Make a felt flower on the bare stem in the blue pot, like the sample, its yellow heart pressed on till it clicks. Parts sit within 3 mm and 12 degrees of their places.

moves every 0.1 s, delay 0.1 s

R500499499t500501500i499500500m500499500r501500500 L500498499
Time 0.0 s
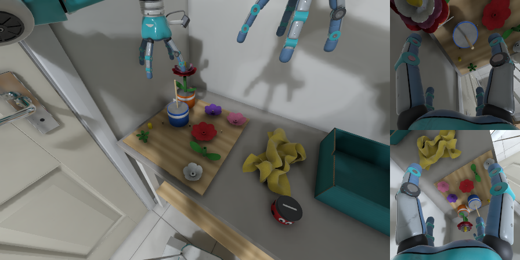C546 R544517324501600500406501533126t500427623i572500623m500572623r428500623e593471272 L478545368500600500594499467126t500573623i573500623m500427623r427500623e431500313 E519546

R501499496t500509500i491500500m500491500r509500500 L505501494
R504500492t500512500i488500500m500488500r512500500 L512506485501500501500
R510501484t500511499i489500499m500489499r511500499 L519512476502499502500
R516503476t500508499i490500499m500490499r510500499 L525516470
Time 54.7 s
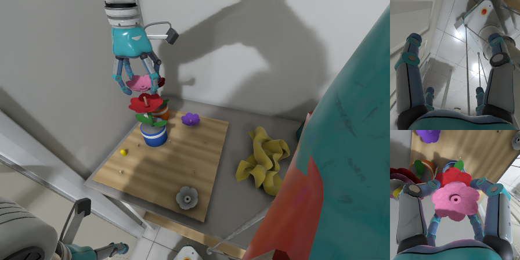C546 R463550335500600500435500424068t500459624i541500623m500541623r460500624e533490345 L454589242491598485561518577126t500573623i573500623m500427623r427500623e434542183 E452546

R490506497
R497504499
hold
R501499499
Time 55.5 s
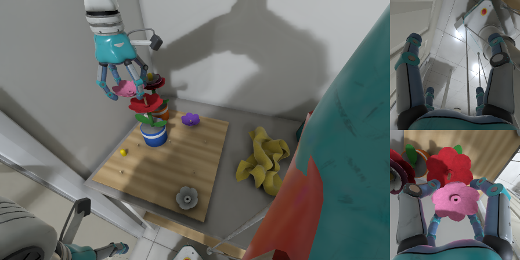C546 R458552334500600500435500424068t500459624i541500623m500541623r460500624e530492344 L454589242491598485561518577126t500573623i573500623m500427623r427500623e434542183 E452546

R512502505
R515504506500500499500
R514504506
R511504505
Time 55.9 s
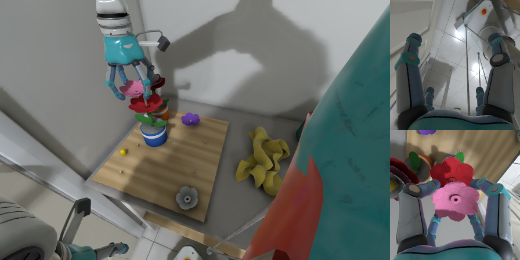C546 R464554337500600500435500424068t500459624i541500623m500541623r460500624e535492345 L454589242491598485561518577126t500573623i573500623m500427623r427500623e434542183 E452546

R506504502
R502504500
R500504500
R499503500
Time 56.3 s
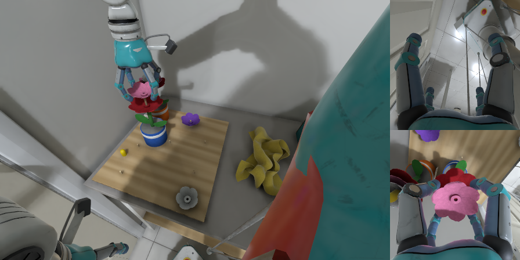C546 R466556337501600500435500424068t500459624i541500623m500541623r460500624e536493345 L454589242491598485561518577126t500573623i573500623m500427623r427500623e434542183 E452546

R499503500
R500503500
R501503499
R501502499
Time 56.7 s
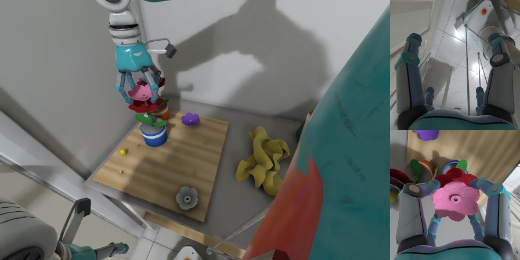C546 R465558338501600500435500424068t500459624i541500623m500541623r460500624e536494345 L454589242491598485561518577126t500573623i573500623m500427623r427500623e434542183 E452546

hold
hold
R500499499
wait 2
R501501500
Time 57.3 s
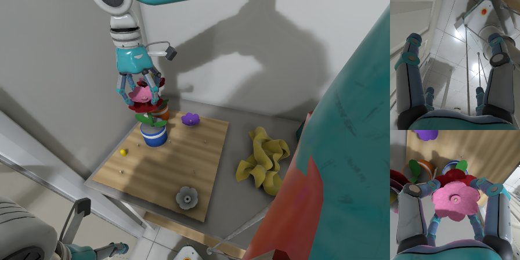C546 R465559338501600500435500424068t500459624i541500623m500541623r460500624e536494345 L454589242491598485561518577126t500573623i573500623m500427623r427500623e434542183 E452546

R500502500
R500503499
R500503499t500496500i504500500m500504500r496500500
Rt500493500i507500500m500507500r493500500
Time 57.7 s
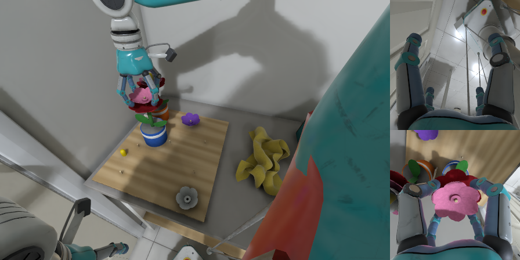C546 R465560338501600500435500424068t500459624i541500623m500541623r460500624e536495344 L454589242491598485561518577126t500573623i573500623m500427623r427500623e434542183 E452546

Ri506500500
hold
hold
hold
